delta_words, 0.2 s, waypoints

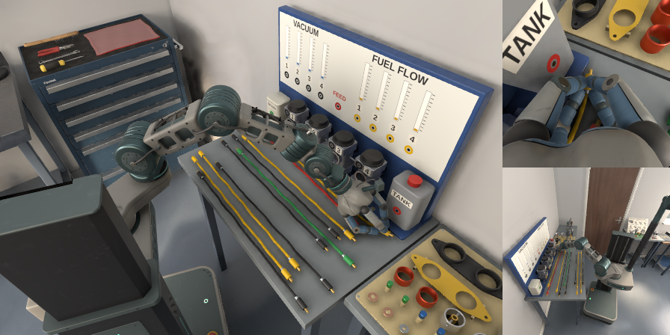R 308 776 545, 65 69 -31, -76 56 -34, 9, tips 0 -10 160, 11 0 160, 0 18 156, -17 0 158. Base. Camera 800, -5 70 72, 100 7 0

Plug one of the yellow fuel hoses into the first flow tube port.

R left 1 down 3 away 1 tipaway 0 close 9t500509495i488500494m500496499r508500497 B500500500
